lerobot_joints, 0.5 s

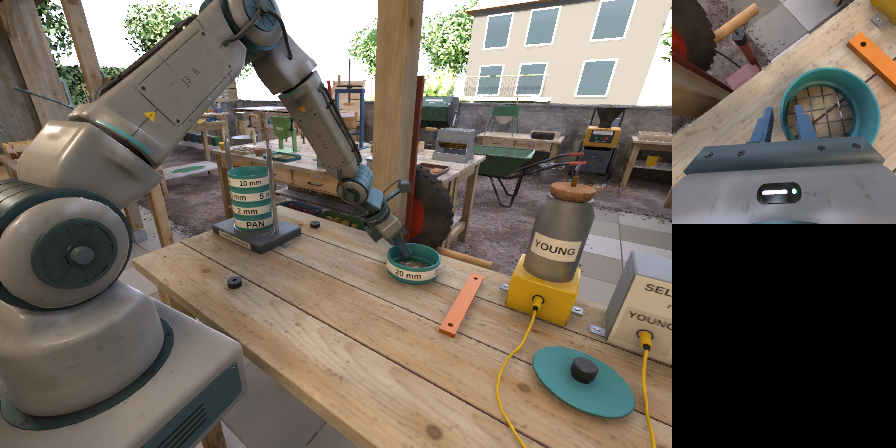R joints -4 48 -19 105 77 -6 137, 649 -180 35, 43 -39 -81, -67 -74 0, 30. Torso joints 582. Base. Camera -32 -388 408, 79 47 -40, 50 -86 -1
{"j1.pos": -3.5, "j2.pos": 48.2, "j3.pos": -18.8, "j4.pos": 105.1, "j5.pos": 77.4, "j6.pos": -6.2, "j7.pos": 137.5, "grip.pos": 28, "t1.pos": 582.3, "forward.pos": 0.0, "left.pos": 0.0, "turn_left.pos": 0.0}

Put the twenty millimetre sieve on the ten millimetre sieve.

{"j1.pos": -4.8, "j2.pos": 47.7, "j3.pos": -20.5, "j4.pos": 105.1, "j5.pos": 84.6, "j6.pos": -5.1, "j7.pos": 130.8, "grip.pos": 0, "t1.pos": 582.9, "forward.pos": 0.1, "left.pos": 0.0, "turn_left.pos": 0.0}
